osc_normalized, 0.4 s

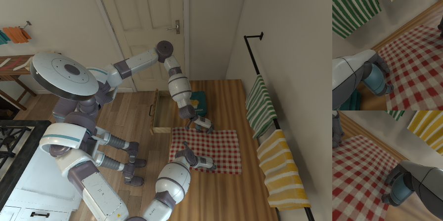R 719 -134 802, 1 1 -100, 100 0 1, 41, tips 21 27 153, 30 89 155, 6 89 155. L 733 121 805, 3 0 -100, -100 0 -3, 41, tips 21 -27 153, 30 -89 154, 5 -89 155. Base. Camera 625 -460 1886, -14 57 -81, 99 8 -12

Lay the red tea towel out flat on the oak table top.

[0.001, 0.000, -0.026, 0.000, 0.000, 0.000, 0.30, 0.000, 0.000, 0.000, 0.000, 0.000, 0.000, -0.002, 0.009, 0.000, 0.000, 0.000, -0.035, 0.000, 0.000, 0.000, 0.30, 0.000, 0.000, 0.000, 0.000, 0.000, 0.000, 0.000, 0.000, 0.000, 0.000, 0.000, 0.000]
